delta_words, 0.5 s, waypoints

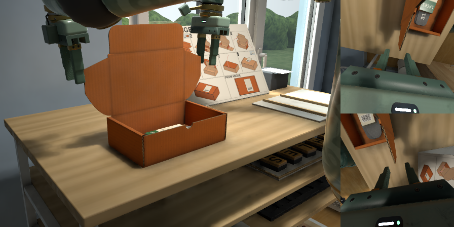R 105 140 940, -7 100 -6, -61 1 79, 40. L -208 140 699, 8 100 5, 61 0 -79, 40. Base. Camera 322, 0 31 95, 100 0 0

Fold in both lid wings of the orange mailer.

R left 25 up 1 near 18 ccw 1 L right 24 away 17 B500500500
